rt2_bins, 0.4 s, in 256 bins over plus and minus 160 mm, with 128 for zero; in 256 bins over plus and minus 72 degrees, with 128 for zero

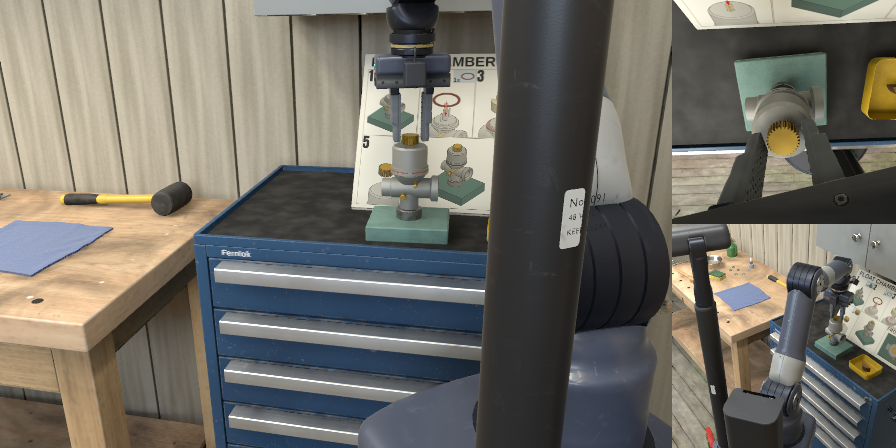R 534 -93 165, 0 0 -100, -36 -93 0, 33. Base. Camera -320 378 366, 87 -35 -34, -38 -93 -2

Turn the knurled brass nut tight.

0 128 128 128 127 128 212 179 128 128 128
